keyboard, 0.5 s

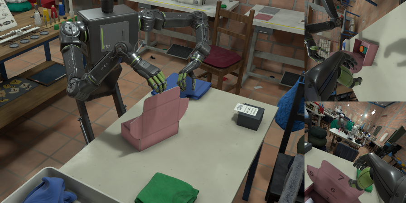R 40 729 1247, 35 93 -5, 72 -31 -63, 45, tips 15 17 124, 21 77 125, 4 77 125, -13 77 122, -28 79 110. L 199 867 1476, 14 82 -55, 95 5 31, 42, tips 15 -18 124, 21 -75 125, 4 -75 125, -13 -76 122, -27 -78 109. Base. Camera 1059, 1 54 84, 100 -2 0

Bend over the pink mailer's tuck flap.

R> x1 L> a4 r24 s34 k6 e19 l2
